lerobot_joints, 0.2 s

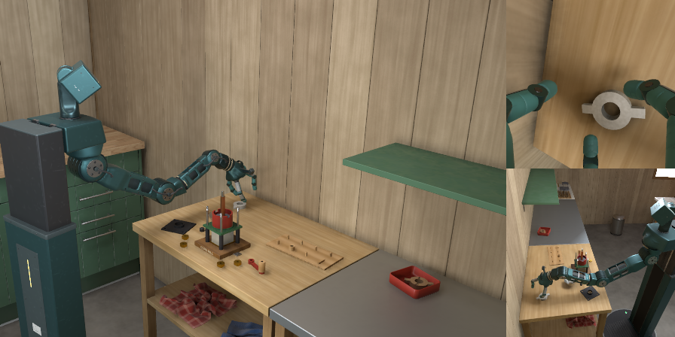R joints 10 54 63 -20 -55 -160, 755 -176 916, 35 -20 -91, -80 44 -41, 82, tips 0 -50 152, 42 24 152, -43 25 153. Torso joints 553. Base. Camera -972 -1423 1766, 78 54 -33, 58 -82 2
{"j1.pos": 10.5, "j2.pos": 53.7, "j3.pos": 62.6, "j4.pos": -20.3, "j5.pos": -55.3, "j6.pos": -159.6, "grip.pos": 55, "thumb_x.pos": 0.0, "thumb_y.pos": -49.5, "thumb_z.pos": 152.3, "index_x.pos": 42.4, "index_y.pos": 24.5, "index_z.pos": 152.1, "middle_x.pos": -42.6, "middle_y.pos": 24.6, "middle_z.pos": 152.5, "t1.pos": 552.8, "forward.pos": 0.0, "left.pos": 0.0, "turn_left.pos": 0.0}

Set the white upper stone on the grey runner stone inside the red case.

{"j1.pos": 10.2, "j2.pos": 52.9, "j3.pos": 61.2, "j4.pos": -21.3, "j5.pos": -53.4, "j6.pos": -158.3, "grip.pos": 56, "thumb_x.pos": 0.0, "thumb_y.pos": -49.9, "thumb_z.pos": 152.3, "index_x.pos": 43.1, "index_y.pos": 24.7, "index_z.pos": 152.1, "middle_x.pos": -43.0, "middle_y.pos": 25.3, "middle_z.pos": 152.5, "t1.pos": 552.8, "forward.pos": 0.0, "left.pos": 0.0, "turn_left.pos": 0.0}
